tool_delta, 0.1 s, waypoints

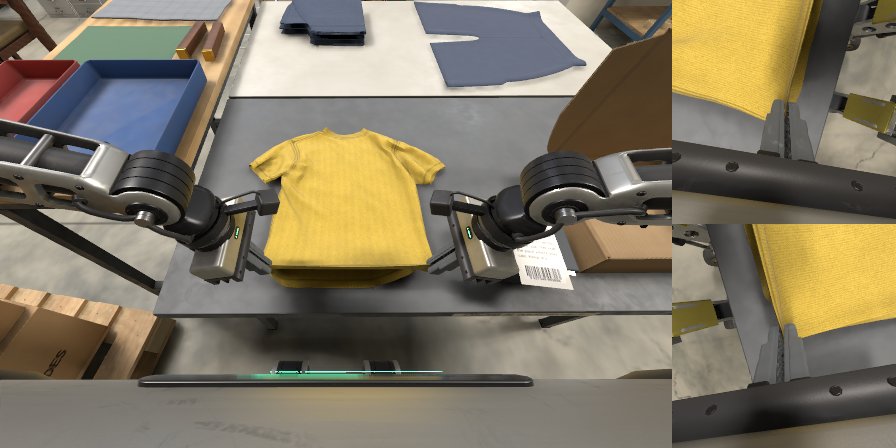R 168 413 176, -30 95 0, 0 0 100, 3. L -122 411 174, 30 95 0, 0 0 -100, 3. Base. Head 0 58. Camera 467, 0 85 53, 100 0 0

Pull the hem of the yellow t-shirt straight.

R497495508500498500497 L498505508500498500499 B500500500 E500499
